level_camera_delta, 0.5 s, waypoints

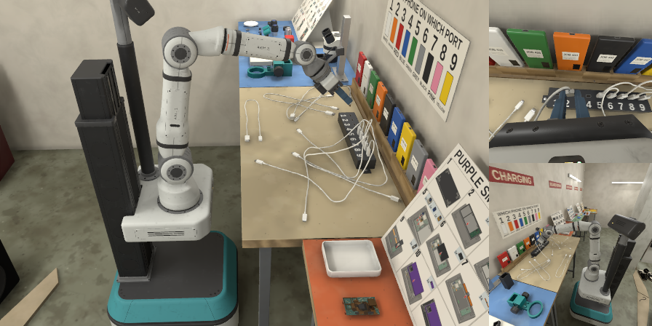R 327 655 1253, 70 71 1, 12 -11 -99, 15. Base. Camera 772, -1 59 81, 100 1 0

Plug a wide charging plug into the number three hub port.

R520546476511512502485 B500500500
